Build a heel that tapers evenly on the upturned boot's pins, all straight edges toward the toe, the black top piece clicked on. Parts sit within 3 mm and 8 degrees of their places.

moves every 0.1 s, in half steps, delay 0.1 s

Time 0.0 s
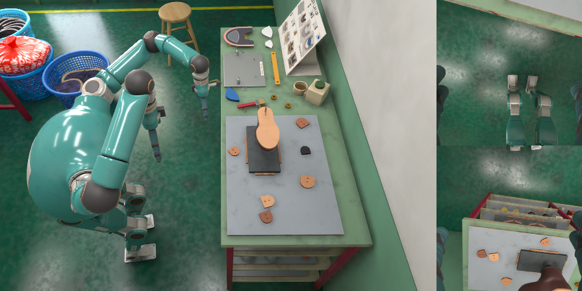C554 R449705404500600500482500598126t500425646i512574647m488574647e423683344 L479767497499600500518501402126t500575645i512426647m488426647e427720548

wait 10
R497494500e487488501 L500492500
R496480499e480472500 L500476500e501498499
R494462500500500497500e484460498 L499458499500500497500e500490497
R494450500e492456500 L497448500e496476496
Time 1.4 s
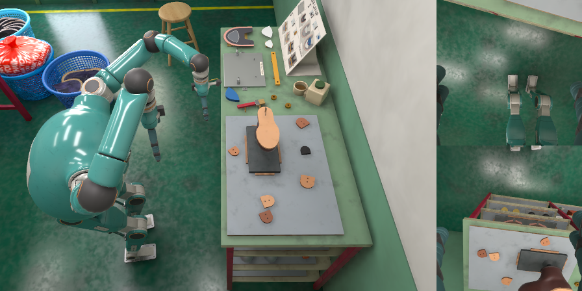C554 R448703403500600500482500598126t500425646i512574647m488574647e421680345 L479764497499600500518501402126t500575645i512426647m488426647e427720548

R494442500501500499500e501460504 L497440500500500497500e494466491
R496448499501500499500e503464500 L500446500e493464490
R484446496501500493500e484456496 L500454500e490460487
R470438493501500490500e465448490 L500462500e487462487
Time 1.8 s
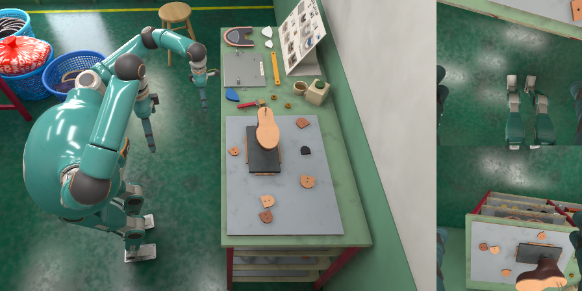C554 R447690403502600501482500598126t500425646i512574647m488574647e420671345 L478751497501600501518500402126t500575645i512426647m488426647e426713546

R451422490503500486500e446440488 L497462500e485460484
R435410488503500480500e428436484 L499464499e483460480
R435420488503500480500e428440484 L500476500e482466476
R456450493501500487500e444456486 L503496500500500503500e485480476
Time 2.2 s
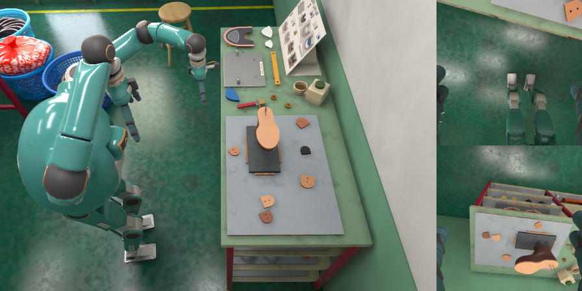C554 R437673401513599503482500598126t500425646i512574647m488574647e409658343 L478742497501600501518500402126t500575645i512426647m488426647e423704542

R486484497501500496500 L507514501500500506500e496500484
L504518501
hold
hold
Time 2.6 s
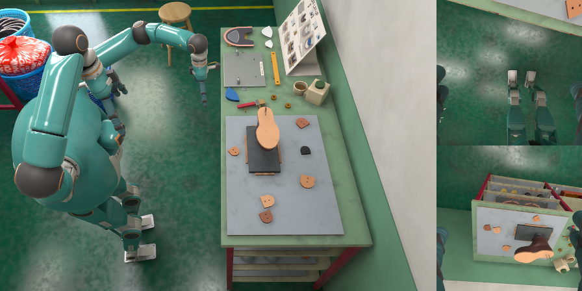C554 R432668400518598504482500598126t500425646i512574647m488574647e402653341 L479744497498600500518501402126t500575645i512426647m488426647e421702539

hold
L497468500e496470496
L500446500e494454491
L501456499
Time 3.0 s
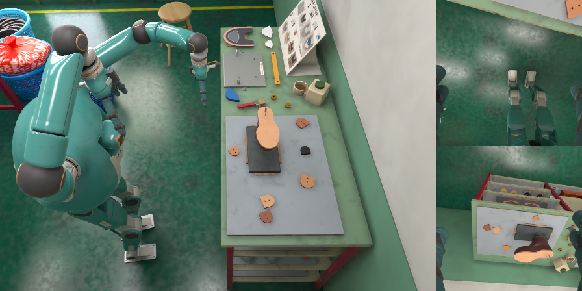C554 R431667400519598504482500598126t500425646i512574647m488574647e402653341 L479739497499600500518501402126t500575645i512426647m488426647e421697538

L500484500
hold
hold
hold
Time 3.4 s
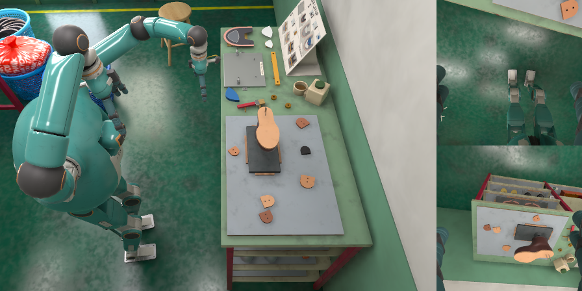C554 R431667400519598504482500598126t500425646i512574647m488574647e402653341 L479735497499600500518501402126t500575645i512426647m488426647e421696538

hold
B501500498
B502502492
L500500500 B504504483
B507505473
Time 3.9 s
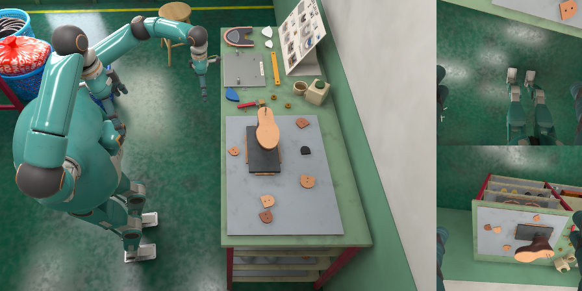C554 R431667400519598504483500599126t500425646i512574647m488574647e401653341 L480735496499600500517501401126t500575645i512426647m488426647e422696538

B509506464
B511508456
B514510448
B516511441
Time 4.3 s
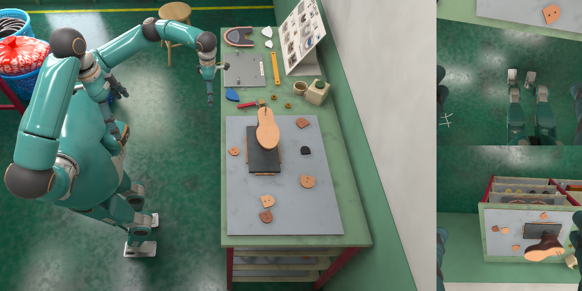C554 R431667396519598502493500600126t500425646i512574647m488574647e395653340 L489735486499600501507501400126t500575645i512426647m488426647e436696534

B517512436
B518513431
B519513426
B520513423
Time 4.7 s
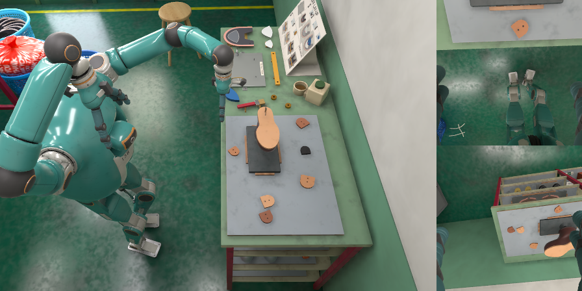C554 R429667389519598498513500599126t500425646i512574647m488574647e383653341 L503735467499600501487501401126t500575645i512426647m488426647e460696523

B521514421
B522515419
B522515419
B521514421
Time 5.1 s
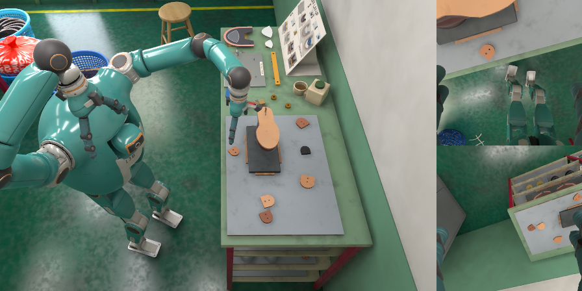C554 R424667380518598493539499592126t500425646i512574647m488574647e365653348 L516735435499600501461501408126t500575645i512426647m488426647e494696498

B520513423
B519513426
B518513430
B517512436
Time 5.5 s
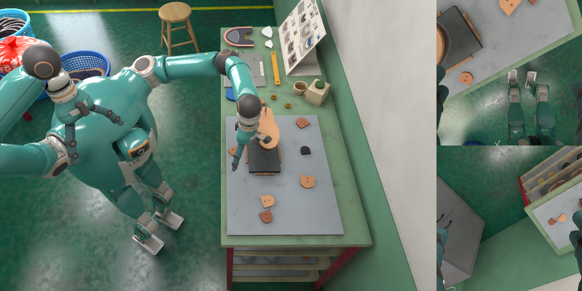C554 R417667374516598489560499580126t500425646i512574647m488574647e353653356 L520735405499600501441501420126t500575645i512426647m488426647e512696473

B516511442
B514509448
B511508455
B509507464
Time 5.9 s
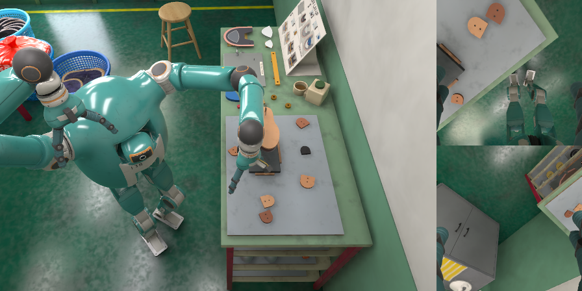C554 R413667371514598487571500570126t500425646i512574647m488574647e347653361 L520735386500600501429501430126t500575645i512426647m488426647e521696457

B507505473
B505503482
B502502490
hold
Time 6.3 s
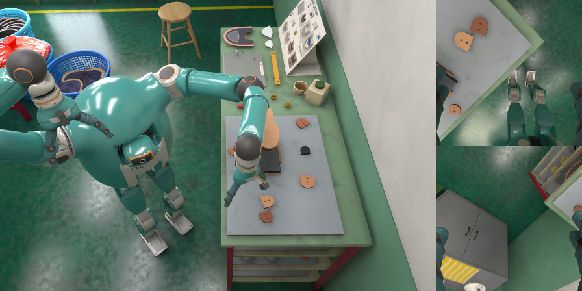C554 R410667369513598485577500564126t500425646i512574647m488574647e343653366 L517735375500600501423501436126t500575645i512426647m488426647e525696445

hold
hold
hold
L503500500t500499500i500501500m500501500
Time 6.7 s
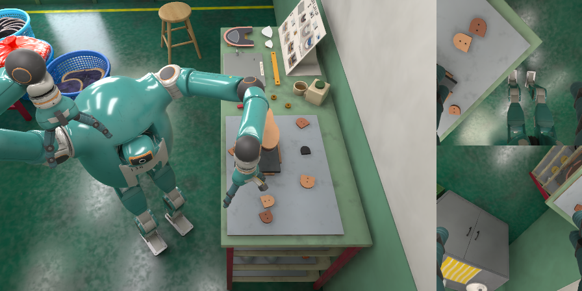C554 R410667369513598485578500563126t500425646i512574647m488574647e343653366 L517735374500600501423501437126t500575645i512426647m488426647e525696445

L517498511500496500500t500491500i500509500m500509500
L537498523500492500500t500488500i500512500m500512500
L563502539501486499500t500489500i500511500m500511500
L585504551501482499500t500492500i500511500m500511500
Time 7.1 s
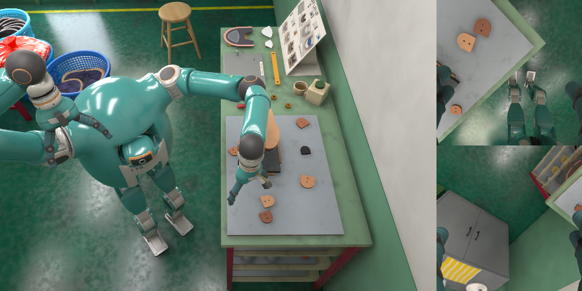C554 R410667369513598485578500563126t500425646i512574647m488574647e343653366 L521735377500600501424501434116t500567646i512434647m488434647e526696448

L593508557499480499500t500493500i500510500m500510500
L594514559499480499500t500494500i500504500m500504500
L592518559501480499500t500494500i500504500m500504500
L592524559501478499500t500497501i500506500m500506500
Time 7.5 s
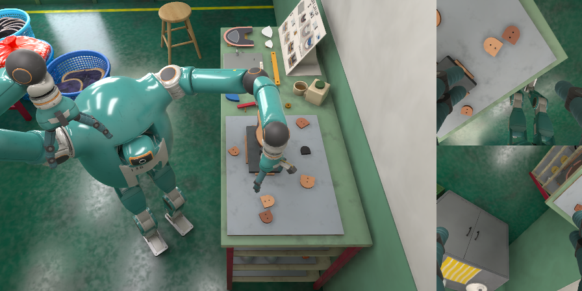C554 R410667369513598485578500563126t500425646i512574647m488574647e343653366 L543737390500600501436501423094t500557646i512445647m488445647e531698462

L592528556501480499500t500502500i500502500m500502500
L590532554501480499500t500499500
L587536554501480499500t500487500i500509500m500509500
L586538556500480497500t500498499i500499500m500499500
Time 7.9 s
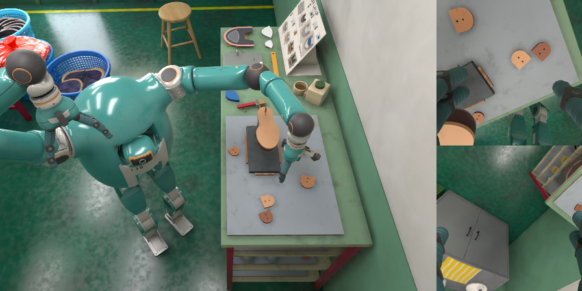C554 R410667369513598485578500563126t500425646i512574647m488574647e343653366 L560743401500600502448502415091t500556646i512448647m488448647e533700468

L583546553499480499500t500501499
L580554550500480500500
L572564544501480499500
L559568537501482499500
